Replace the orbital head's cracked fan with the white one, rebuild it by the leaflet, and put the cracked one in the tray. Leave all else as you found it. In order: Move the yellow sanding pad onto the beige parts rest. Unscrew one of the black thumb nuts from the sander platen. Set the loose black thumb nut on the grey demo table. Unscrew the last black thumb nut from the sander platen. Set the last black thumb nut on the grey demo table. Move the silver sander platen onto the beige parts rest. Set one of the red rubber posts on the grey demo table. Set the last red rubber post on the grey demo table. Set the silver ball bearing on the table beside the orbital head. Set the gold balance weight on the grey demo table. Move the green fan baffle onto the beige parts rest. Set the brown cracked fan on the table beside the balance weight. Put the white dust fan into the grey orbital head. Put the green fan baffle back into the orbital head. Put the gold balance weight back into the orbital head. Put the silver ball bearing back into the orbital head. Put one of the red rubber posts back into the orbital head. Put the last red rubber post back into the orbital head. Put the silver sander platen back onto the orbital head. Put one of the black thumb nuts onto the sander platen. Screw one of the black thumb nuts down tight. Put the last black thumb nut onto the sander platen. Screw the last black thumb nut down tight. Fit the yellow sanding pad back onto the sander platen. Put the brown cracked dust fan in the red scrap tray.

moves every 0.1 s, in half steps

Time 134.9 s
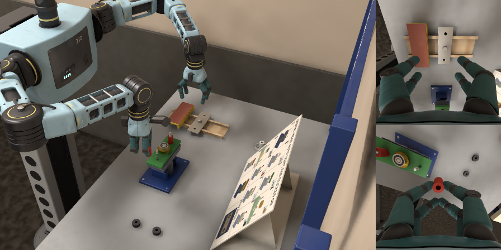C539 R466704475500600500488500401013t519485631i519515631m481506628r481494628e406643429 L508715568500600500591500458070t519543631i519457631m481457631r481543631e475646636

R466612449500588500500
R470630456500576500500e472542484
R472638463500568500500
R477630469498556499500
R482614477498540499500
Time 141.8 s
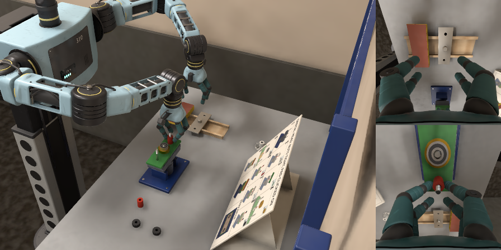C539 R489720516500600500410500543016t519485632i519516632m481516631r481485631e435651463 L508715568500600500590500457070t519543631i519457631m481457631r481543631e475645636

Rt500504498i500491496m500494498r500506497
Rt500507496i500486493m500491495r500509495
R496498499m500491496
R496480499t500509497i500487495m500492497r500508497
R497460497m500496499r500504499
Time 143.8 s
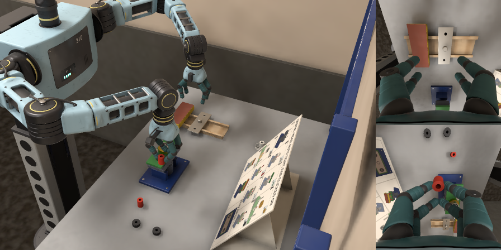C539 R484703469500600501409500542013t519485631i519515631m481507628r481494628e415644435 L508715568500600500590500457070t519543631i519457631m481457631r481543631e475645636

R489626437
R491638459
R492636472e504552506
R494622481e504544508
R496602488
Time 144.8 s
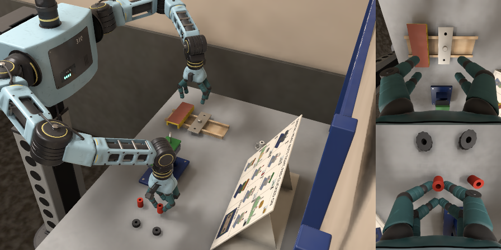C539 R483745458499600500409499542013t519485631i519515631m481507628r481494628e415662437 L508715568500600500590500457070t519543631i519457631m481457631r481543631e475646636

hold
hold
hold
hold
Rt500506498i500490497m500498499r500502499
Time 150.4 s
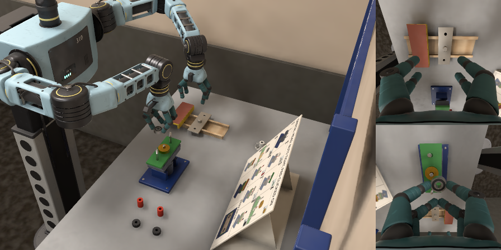C539 R478702507500600500409500543025t519480630i519521631m481506627r481492627e428642450 L508715568500600500590500457070t519543631i519457631m481457631r481543631e475645636

R391490550
R386512553
R393542549
R418576536e504524501
R451606522i500482494e508538507
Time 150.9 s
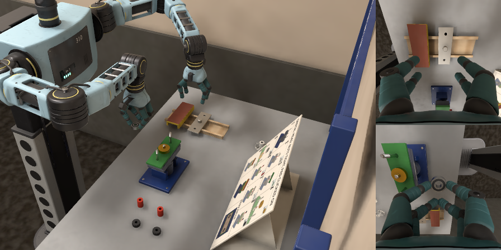C539 R458708517501600500409501543024t519480630i519521631m481506627r481492627e426643448 L508715568500600500590500457070t519543631i519457631m481457631r481543631e475645636

R476626509
R491636503
R494634498
R494628498
R496614499
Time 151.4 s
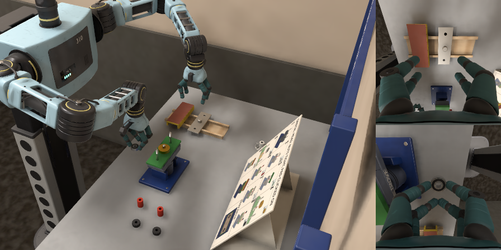C539 R457734517499600500410499543024t519480630i519521631m481506627r481492627e428654450 L508715568500600500590500457070t519543631i519457631m481457631r481543631e475645636

R496598499
R498578499
R498564499
R498546499
R496528499
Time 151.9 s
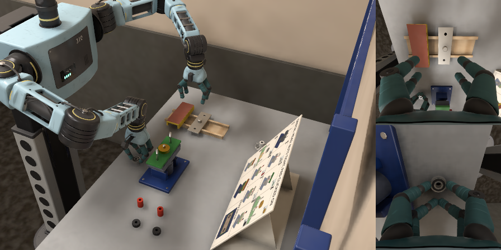C539 R457748517499600500409499542024t519480630i519521631m481506627r481492627e428663453 L508715568500600500590500457070t519543631i519457631m481457631r481543631e475645636

hold
hold
hold
R498502499
Rt500508498i500487496
R498500499t500503500i500495499m500499500r500501500
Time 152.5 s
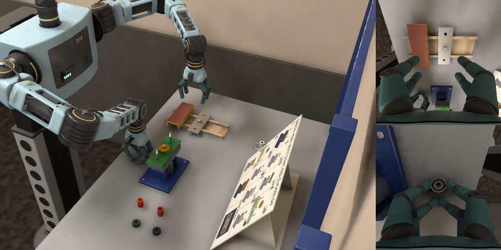C539 R456749517500600500409500542025t519480631i519521631m481506627r481492627e428664453 L508715568500600500590500457070t519543631i519457631m481457631r481543631e475645636

Rt500499500i500501500m500501500r500499500
Rt500497500i500503500m500503500r500497500
R498496499t500495499i500505499m500505500r500495500
R498482499t500493500i500506500m500514503r500487503
R498462499t500496500i500504500m500515503r500486503
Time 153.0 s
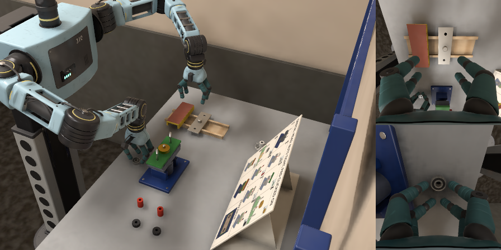C539 R457747517500600500409500542037t519473631i519526631m481514628r481485628e428663453 L508715568500600500590500457070t519543631i519457631m481457631r481543631e475645636

R496436499t500499500i500501500m500514503r500487503
R498412499t500501500m500509502e501444485
R496396499r500495501e499440485
R498390499m500503501e497436484
R496388499e494444485
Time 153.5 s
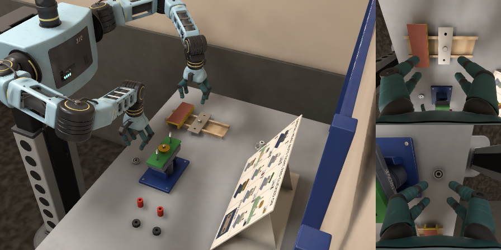C539 R457729517500600500410500543037t519474631i519527631m481525631r481474631e428654450 L508715568500600500590500457070t519543631i519457631m481457631r481543631e475645636

R498388499e493444489
R501386498m500501500
R507392492
R534412475
R561436455
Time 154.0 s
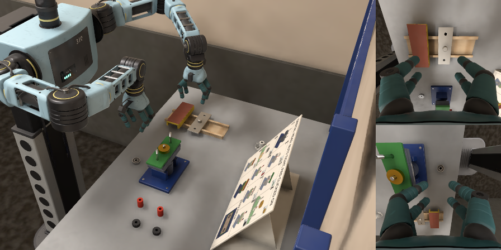C539 R459708515500600500409500542037t519474631i519527631m481526631r481474631e426643447 L508715568500600500590500457070t519543631i519457631m481457631r481543631e475646636

R589464437
R602484427
R597506431
R581522441499500497500
R556540458
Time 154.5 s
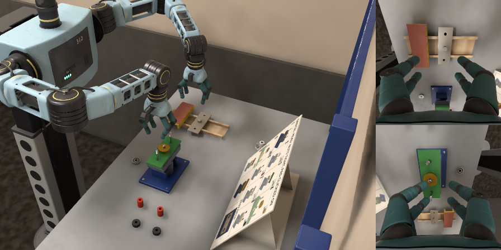C539 R478706503499600500409499542037t519474631i519527631m481526631r481474631e426643447 L508715568500600500590500457070t519543631i519457631m481457631r481543631e475646636

R532554473
R515564486
R504566495
R499562497
R496554499
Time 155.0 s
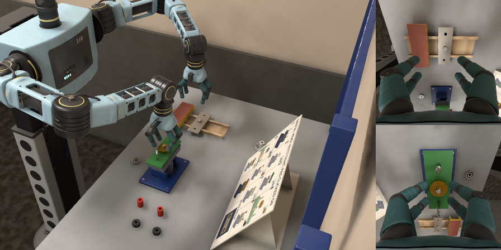C539 R482718500500600500409500542037t519474631i519527631m481526631r481474631e427649448 L508715568500600500590500457070t519543631i519457631m481457631r481543631e475646636

R498536499
hold
hold
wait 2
Rt500511500i500488500m500488500r500511500 Lt500501500i500499500m500499500r500501500
hold
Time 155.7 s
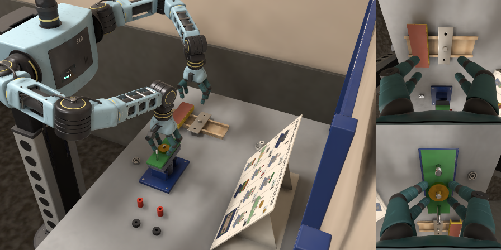C539 R482721500500600500409500542034t519475631i519525631m481525631r481475631e427651449 L508715568500600500590500457070t519543631i519457631m481457631r481543631e475646636

Rt500511500i500488500m500488500r500512500
Rt500500499i500497499m500498499r500502499 Li500499500
R496502499t500504498i500491496m500492497r500507497
Rt500508496i500485493m500486494r500513494
R496490499t500508497i500488495m500489495r500511496
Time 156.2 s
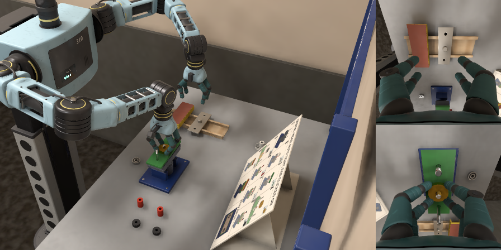C539 R482721500500600500409500542020t519482630i519518631m481516630r481483630e427651449 L508715568500600500590500457071t519544631i519456631m481456631r481544631e475646636

R496472499m500492497
R498452499t499505498m500493497
R496438499
R496430499i500489496m500491497r500510496 L493498489
R495428496t499507498i500487495m500489496r500512495 L486492472
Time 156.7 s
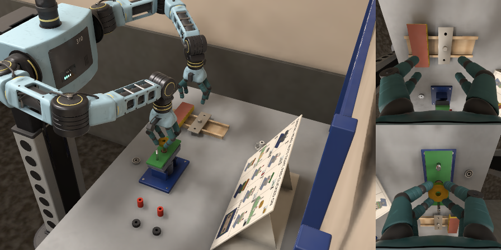C539 R482712500501600500409501542018t519483630i519517630m481515630r481483630e426647448 L508715568500600500591500457071t519544631i519456631m481456631r481544631e475646636

R486432485t500508497i500485494m500488495r500514494 L476484446
R473442468t500509497i500484494m500487494r500515494 L464476418
R456458443 L457472395
R437476418t499508497e432478431 L449468380
R423494401 L447466373
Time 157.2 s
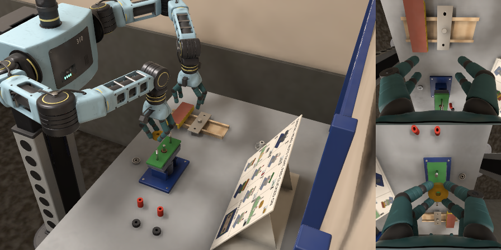C539 R476701493501600500409501542017t520484629i519517630m481514629r481484630e420642440 L502711552500600500590500457071t519544631i519456631m481456631r481544631e482643625

R416508392 L444466372
R415528394 L444470372
R420548399 L444476372e521480379
R425572408 L444484370
R431590416 L444490370
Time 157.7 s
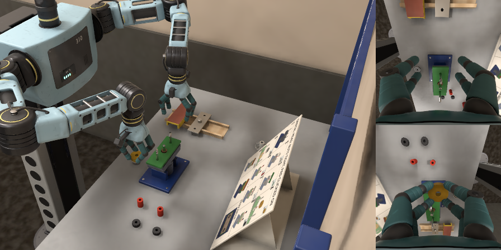C539 R461707472501600500409501542017t519484629i519517630m481514629r481484630e400644426 L492705526500600501590500457071t519544631i519456631m481456631r481544631e488639601

R437600424 L447498373
R440604427 L449506380
R442604432 L458520399
R447604438 L467536428
R456596449 L480552458
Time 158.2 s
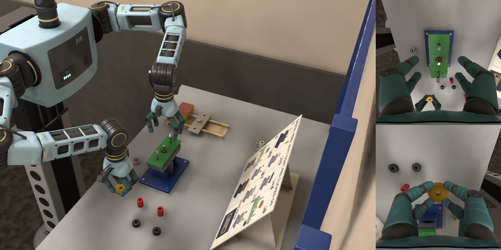C539 R449728456500600500409500542017t519484629i519517630m481514629r481484630e385652420 L482706503500600501590500457071t519544631i519456631m481456631r481544631e486641578

R468586464e476518496 L491564482
R480576478 L499570497
R489570488 L499570502
R493564496 L501566504
R496556499 L499558504
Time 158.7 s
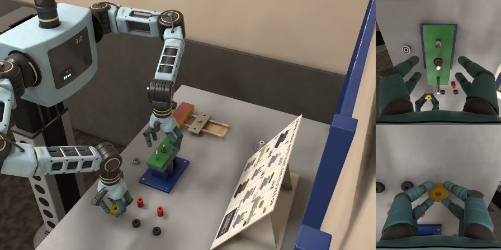C539 R445744451500600500409500542017t519484629i519517630m481514629r481484630e383656420 L482720500500600501590500457072t519544631i519456631m481456631r481544631e486647574

R497544501 L499544504
hold
L499512502
hold
hold
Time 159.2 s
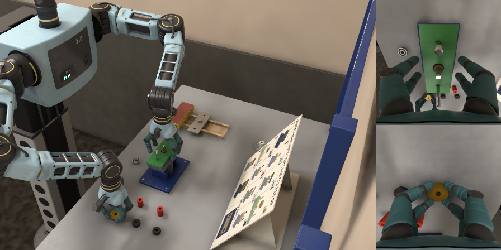C539 R445749451500600500409500542017t519484629i519517630m481514629r481484630e384659421 L482725500500600500590500457072t519544631i519456631m481456631r481544631e486650574

hold
hold
hold
R499500504 L498500506
R500500506 L500502506
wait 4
Rm500488495 Lt500495500i500506500m500506500r500494500
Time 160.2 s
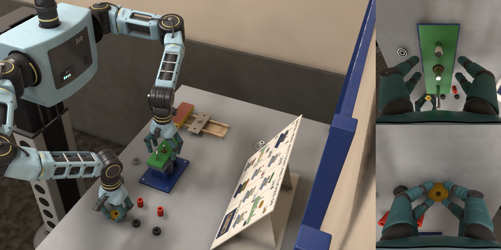C539 R445749451500600500409500542017t519484629i519517630m481514629r481484630e385659421 L482725500500600500590500457072t519544631i519456631m481456631r481544631e486650574

Rt499504499i500489496m500493497r500509496 Lt500489500i500512500m500512500r500488500
Rt499497500i500499499m500502500r500500499 Lt500489500i500512500m500512500r500488500
Rt499493502i500506501m500509502r500493501 Lt500489500i500511500m500511500r500489500
Rt499493501i500507501m500510502r500492501 Lt500496499i500508499m500508499r500492499
Rt500494501i500508501m500510501r500492501 Lt500495499i500510499m500510499r500490499
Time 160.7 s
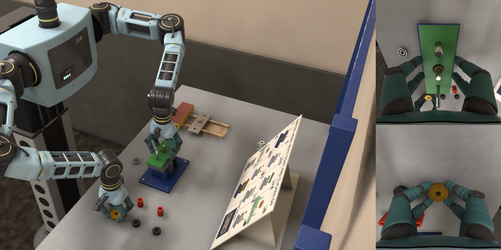C539 R445749451500600500409500542026t518478631i519521631m481520631r481479630e385659421 L482725500500600500590500457054t519535632i519464631m481464631r481535631e486650574

Ri500504501m500505501r500496501 Li500512498m500511498r500489498
R499502502t500499500i500502500m500502500 Lt500494499i500513498m500512498r500488498
L499498504t500493499i500514498m500514498r500486498
Rt500501500i500501500m500499500r500501500 L499480504t500492499i500515498m500515498r500485498
R499498502 L499460502t500491498i500516497m500516497r500483497
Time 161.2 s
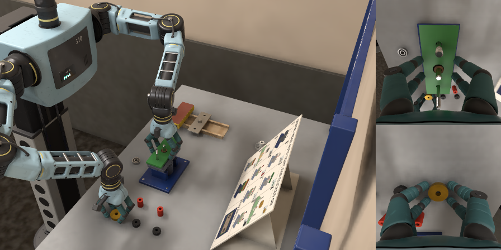C539 R445749451500600500409500542033t518475631i519524631m481525631r481475631e385659421 L482725501500600500590500457053t519535631i519466631m481466631r481535631e486650574

R499480502 L499440502t500490499i500517497m500517497r500482497
R499454504i500499500 L497430501t500489498i500519496m500518496r500480496
R505424510 L497426503t500488498i500520496m500520496r500479496
R510404520 L499424504t500487498i500521495m500521495r500478495
R527392540 L506426513499500502500t500486498i500523495m500523495r500477495
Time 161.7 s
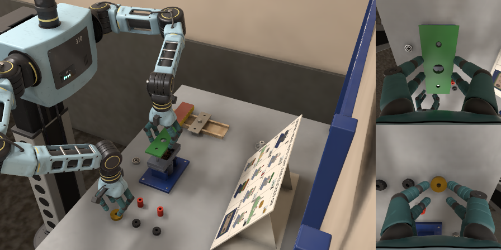C539 R446739452501600500409501542032t519476631i519524631m481524631r481476631e382655420 L482711500501600500591499457052t519534631i519466631m481466631r481534631e486643576

R540390558e544460506 L519432525t500486497i500524494m500524494r500475494e503462524
R551392574 L542450550t500485497i500525494m500525494r500474494
R557394582 L564468574t500484497i500527493m500527493r500473493
R558398587i500501500 L582486595t500483496i500528492m500528492r500472492
R561402590 L591496606t500482496i500529491m500529491r500470491
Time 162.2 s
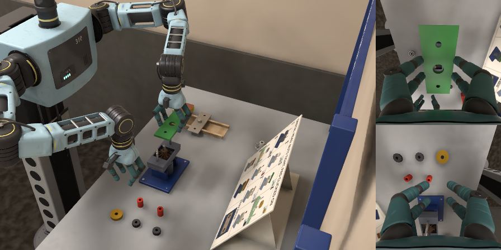C539 R456717465501600500409501542031t519476631i519524631m481524631r481476631e394648423 L491701510500600499591500458052t519534631i519466631m481466631r481534631e488638587

R567416596 L594504611
R573436604 L594512611
R578460613e609478572 L592528609
R581480618 L590548604
R582494616 L583568597
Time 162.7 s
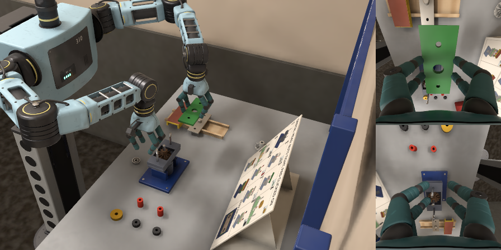C539 R471704486500600499409500542032t519476631i519524631m481524631r481476631e414643435 L510704532499600499590500457052t519534630i519466631m481466631r481534631e488641605

R577502612 L577582591
R564520593 L574590588
R547538568 L571594585
R527554540 L570596582e497532516
R513566519 L563594576
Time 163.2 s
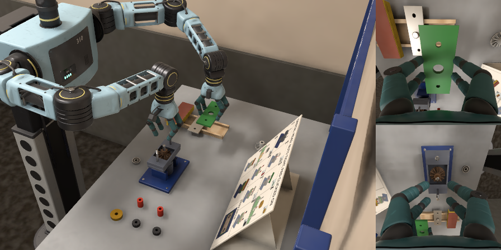C539 R483708504499600499409499542032t519476631i519524631m481524631r481476631e429645451 L525722550498600499590501457052t519534630i519466631m481466631r481534631e486649613

R503572505 L550588559
R498572499 L535582541
R497566497 L520576523
R497554497 L511572512
R496536499 L503566505
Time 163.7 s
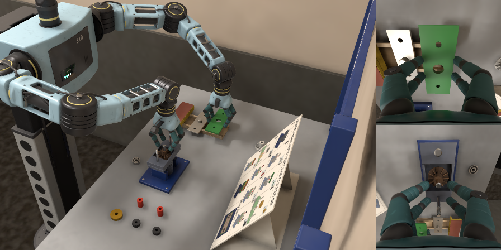C539 R484722505500600500409500542032t519476631i519524631m481524631r481476631e430651453 L533739559499600500590501457052t519534630i519466631m481466631r481534631e486656613

R496520499 L499556502
L496536499
hold
L496506499
L496502499501500498500
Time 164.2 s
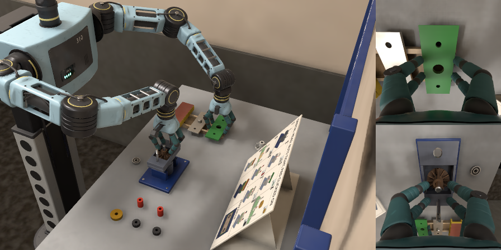C539 R484724505500600500409500542032t519476631i519524631m481524631r481476631e430653453 L533746559499600500590500457052t519534630i519466631m481466631r481534631e486659611

hold
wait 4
R497502497 L497500497
hold
hold
L497500497
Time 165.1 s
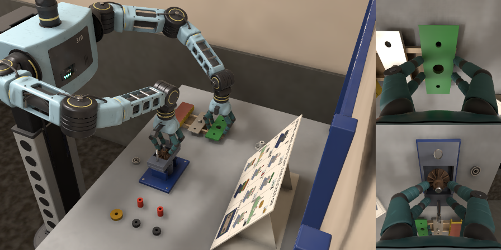C539 R484724505500600500409500542032t519476631i519524631m481524631r481476631e430653453 L533746559500600500590500457051t519534631i519466631m481466631r481534631e486659611

R496500499
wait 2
Rt500510500i500490500m500495500r500505500 Lt500490499i500517497m500517497r500483497
Lt500499500i500502500m500502500r500498500
Rt500505500i500495500m500495500r500505500 Lt500502500i500498500m500498500r500502500
Rt500503500i500496500m500495500r500505500 Lt500504500i500496500m500496500r500504500
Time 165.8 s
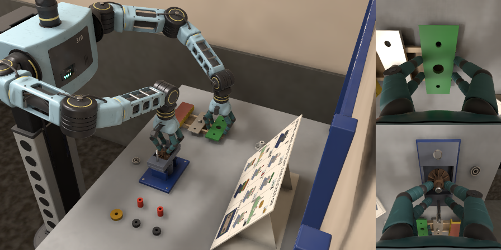C539 R484724505500600500409500542017t519484631i519517631m481520631r481480631e430653453 L533746559500600500590500457055t519535631i519464631m481464631r481536631e486659610

Rt500500501i500499500m500495500r500505500 Lt500507500i500493500m500493500r500507500
Rt500501500m500499500r500501500 Lt500507500i500493500m500493500r500507500
Rt500503498i500495498m500497498r500504498 Lt500504500i500495500m500495500r500505500
Rt500503498 Li500498500m500498500r500502500
R496492499t500505499i500493498m500496499r500504499 L496490501
